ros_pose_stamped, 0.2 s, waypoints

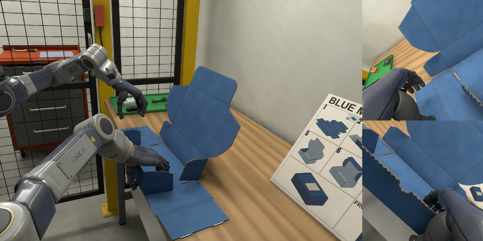R 527 -57 861, 11 4 -99, 92 38 12, 68, tips 16 9 125, 21 91 125, 3 93 124, -13 88 122, -27 89 109. L 510 234 942, 1 -7 -100, -97 -24 0, 62, tips 15 -8 124, 21 -85 126, 4 -85 126, -13 -85 122, -27 -87 109. Base. Camera 453 -671 1321, 24 88 -40, 97 -24 6
right_pose: {position: {x: 0.5267, y: -0.0568, z: 0.8607}, orientation: {x: 0.555, y: 0.830, z: 0.049, w: 0.035}}
right_gripper: {position: 0.0679}
right_thumb: {thumb_x: 0.0156, thumb_y: 0.0091, thumb_z: 0.1251}
right_index: {index_x: 0.0208, index_y: 0.0914, index_z: 0.1252}
right_middle: {middle_x: 0.0032, middle_y: 0.0927, middle_z: 0.1241}
right_ring: {ring_x: -0.0125, ring_y: 0.0880, ring_z: 0.1216}
right_little: {little_x: -0.0272, little_y: 0.0894, little_z: 0.1087}
left_pose: {position: {x: 0.5097, y: 0.2337, z: 0.9423}, orientation: {x: 0.787, y: -0.616, z: 0.026, w: 0.022}}
left_gripper: {position: 0.0619}
left_thumb: {thumb_x: 0.0147, thumb_y: -0.0079, thumb_z: 0.1244}
left_index: {index_x: 0.0210, index_y: -0.0849, index_z: 0.1256}
left_middle: {middle_x: 0.0039, middle_y: -0.0847, middle_z: 0.1255}
left_ring: {ring_x: -0.0130, ring_y: -0.0851, ring_z: 0.1218}
left_little: {little_x: -0.0273, little_y: -0.0874, little_z: 0.1091}
base: {forward: 0.0000, left: 0.0000, turn_left: 0.000}

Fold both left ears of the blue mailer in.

right_pose: {position: {x: 0.5249, y: -0.0593, z: 0.8481}, orientation: {x: 0.557, y: 0.830, z: 0.028, w: 0.019}}
right_gripper: {position: 0.0480}
right_thumb: {thumb_x: 0.0156, thumb_y: 0.0135, thumb_z: 0.1246}
right_index: {index_x: 0.0208, index_y: 0.0849, index_z: 0.1258}
right_middle: {middle_x: 0.0043, middle_y: 0.0857, middle_z: 0.1252}
right_ring: {ring_x: -0.0125, ring_y: 0.0827, ring_z: 0.1216}
right_little: {little_x: -0.0272, little_y: 0.0851, little_z: 0.1088}
left_pose: {position: {x: 0.5849, y: 0.2613, z: 0.9204}, orientation: {x: 0.787, y: -0.613, z: 0.013, w: 0.061}}
left_gripper: {position: 0.0617}
left_thumb: {thumb_x: 0.0145, thumb_y: -0.0079, thumb_z: 0.1244}
left_index: {index_x: 0.0209, index_y: -0.0846, index_z: 0.1256}
left_middle: {middle_x: 0.0039, middle_y: -0.0849, middle_z: 0.1255}
left_ring: {ring_x: -0.0129, ring_y: -0.0845, ring_z: 0.1218}
left_little: {little_x: -0.0272, little_y: -0.0869, little_z: 0.1091}
base: {forward: 0.0003, left: 0.0004, turn_left: 0.000}
